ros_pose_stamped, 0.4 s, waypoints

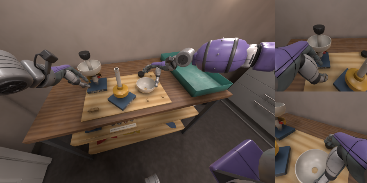R 550 -271 92, 1 48 -88, 100 0 1, 96, tips 15 -27 114, 21 122 114, 4 121 115, -13 123 111. L 541 51 182, 6 -53 -85, -100 -10 0, 16, tips 15 -25 124, 15 -69 126, 7 -44 74, -10 -40 66. Base. Head -24 47. Camera 178 -32 446, 62 -27 -73, -40 -92 0
right_pose: {position: {x: 0.5501, y: -0.2715, z: 0.0916}, orientation: {x: -0.683, y: -0.688, z: -0.176, w: 0.171}}
right_gripper: {position: 0.0960}
right_thumb: {thumb_x: 0.0151, thumb_y: -0.0275, thumb_z: 0.1139}
right_index: {index_x: 0.0210, index_y: 0.1216, index_z: 0.1139}
right_middle: {middle_x: 0.0042, middle_y: 0.1213, middle_z: 0.1151}
right_ring: {ring_x: -0.0127, ring_y: 0.1226, ring_z: 0.1113}
left_pose: {position: {x: 0.5410, y: 0.0511, z: 0.1817}, orientation: {x: 0.712, y: -0.646, z: 0.205, w: 0.183}}
left_gripper: {position: 0.0158}
left_thumb: {thumb_x: 0.0150, thumb_y: -0.0253, thumb_z: 0.1244}
left_index: {index_x: 0.0148, index_y: -0.0687, index_z: 0.1258}
left_middle: {middle_x: 0.0067, middle_y: -0.0436, middle_z: 0.0742}
left_ring: {ring_x: -0.0099, ring_y: -0.0405, ring_z: 0.0659}
base: {forward: 0.0000, left: 0.0000, turn_left: 0.000}
head: {pan: -0.413, tilt: 0.820}

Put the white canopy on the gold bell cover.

right_pose: {position: {x: 0.5498, y: -0.2699, z: 0.0897}, orientation: {x: -0.684, y: -0.688, z: -0.172, w: 0.170}}
right_thumb: {thumb_x: 0.0151, thumb_y: -0.0159, thumb_z: 0.1201}
right_index: {index_x: 0.0209, index_y: 0.1128, index_z: 0.1179}
right_middle: {middle_x: 0.0042, middle_y: 0.1173, middle_z: 0.1167}
left_pose: {position: {x: 0.5410, y: 0.0514, z: 0.1817}, orientation: {x: 0.712, y: -0.646, z: 0.205, w: 0.183}}
left_gripper: {position: 0.0160}
left_thumb: {thumb_x: 0.0152, thumb_y: -0.0255, thumb_z: 0.1243}
left_index: {index_x: 0.0146, index_y: -0.0683, index_z: 0.1258}
left_middle: {middle_x: 0.0066, middle_y: -0.0436, middle_z: 0.0735}
left_ring: {ring_x: -0.0099, ring_y: -0.0406, ring_z: 0.0654}
base: {forward: -0.0001, left: 0.0001, turn_left: 0.000}
head: {pan: -0.412, tilt: 0.820}
